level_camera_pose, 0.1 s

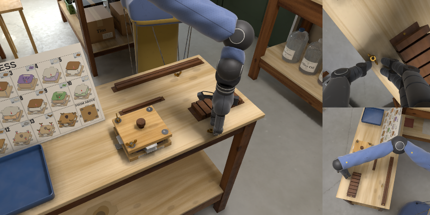R 203 743 656, 0 100 0, 20 0 98, 22, tips 0 -23 177, 15 21 178, -15 22 178. Base. Camera 1626, 0 70 71, 100 0 0
R551686414500600500520500598022t500500500i500500500m500500500 B500500500

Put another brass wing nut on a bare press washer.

R551686414500600500520500598018t500504500i500497500m500497500
